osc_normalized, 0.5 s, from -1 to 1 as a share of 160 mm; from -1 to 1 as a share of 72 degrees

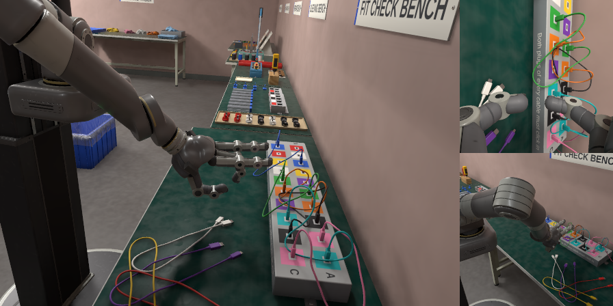R 536 -51 866, 66 36 -66, 68 7 73, 22, tips 0 -24 158, 30 124 157, 0 22 160, -30 122 159. Base. Camera 689 -799 1280, -20 90 -39, 97 24 6

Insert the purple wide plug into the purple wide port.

[-0.130, -0.425, -0.218, 0.377, 0.134, -0.314, 0.71, 0.000, 0.000, 0.000, 0.000, 0.000, 0.000, 0.000, 0.000, 0.000, 0.000, 0.000, 0.000, 0.000, 0.000, 0.000]
